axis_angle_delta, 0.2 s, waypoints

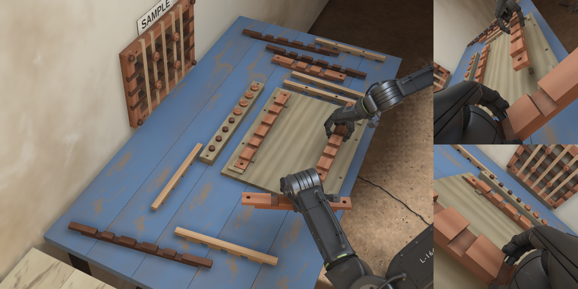R 417 -200 88, 0 6 -100, 100 -1 0, 30, tips 13 17 104, 20 59 105, 5 60 105, -8 35 47, -18 35 43. L 442 110 107, 0 0 -100, -41 91 0, 30, tips 12 -18 104, 20 -60 105, 6 -61 105, -9 -36 47, -18 -35 43. Base. Camera 292 913 1102, 30 -64 -71, -90 -44 1

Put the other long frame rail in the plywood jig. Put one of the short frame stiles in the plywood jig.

right position: -0.4 0.0 -2.8; rotation: -0.75 0.65 -0.07 0.4; gripper: 1.5; thumb: 0.1 1.2 -0.2; index: -0.1 -0.6 -0.1; middle: 0.0 -0.5 -0.2; ring: 0.0 0.0 0.0; little: 0.0 -0.1 0.1
left position: 0.1 0.0 0.0; rotation: -0.10 1.00 0.01 0.1; gripper: 1.5; thumb: 0.2 -1.1 -0.3; index: -0.1 0.6 -0.1; middle: -0.1 0.5 -0.1; ring: 0.0 0.1 0.0; little: 0.0 0.0 0.0
base: 0.0 0.0 0.0
